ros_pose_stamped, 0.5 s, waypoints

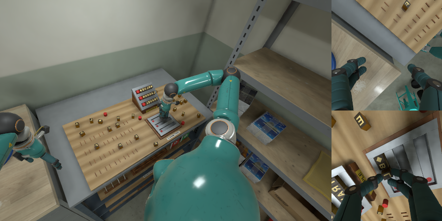R 390 -357 909, 16 -5 -99, -78 61 -16, 12, tips 0 -16 145, 12 17 147, -12 9 144. L 525 220 1032, 0 0 -100, -94 -33 0, 93, tips 0 56 145, 12 -54 147, -12 -54 147. Base. Camera 82 196 1657, 30 -59 -75, -80 -58 14
right_pose: {position: {x: 0.3902, y: -0.3567, z: 0.9088}, orientation: {x: -0.439, y: 0.895, z: -0.058, w: 0.061}}
right_gripper: {position: 0.0116}
right_thumb: {thumb_x: 0.0000, thumb_y: -0.0160, thumb_z: 0.1447}
right_index: {index_x: 0.0115, index_y: 0.0166, index_z: 0.1469}
right_middle: {middle_x: -0.0115, middle_y: 0.0088, middle_z: 0.1442}
left_pose: {position: {x: 0.5254, y: 0.2196, z: 1.0324}, orientation: {x: 0.816, y: -0.578, z: 0.001, w: 0.000}}
left_gripper: {position: 0.0926}
left_thumb: {thumb_x: 0.0000, thumb_y: 0.0557, thumb_z: 0.1454}
left_index: {index_x: 0.0115, index_y: -0.0540, index_z: 0.1468}
left_middle: {middle_x: -0.0115, middle_y: -0.0540, middle_z: 0.1468}
base: {forward: 0.0000, left: 0.0000, turn_left: 0.000}

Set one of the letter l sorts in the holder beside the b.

right_pose: {position: {x: 0.3903, y: -0.3624, z: 0.9002}, orientation: {x: -0.441, y: 0.897, z: -0.018, w: 0.019}}
right_gripper: {position: 0.0002}
right_thumb: {thumb_x: 0.0000, thumb_y: -0.0102, thumb_z: 0.1427}
right_index: {index_x: 0.0115, index_y: 0.0081, index_z: 0.1443}
right_middle: {middle_x: -0.0115, middle_y: 0.0081, middle_z: 0.1439}
left_gripper: {position: 0.0933}
left_thumb: {thumb_x: 0.0000, thumb_y: 0.0559, thumb_z: 0.1451}
left_index: {index_x: 0.0115, index_y: -0.0552, index_z: 0.1467}
left_middle: {middle_x: -0.0115, middle_y: -0.0552, middle_z: 0.1467}
base: {forward: 0.0000, left: -0.0002, turn_left: 0.000}
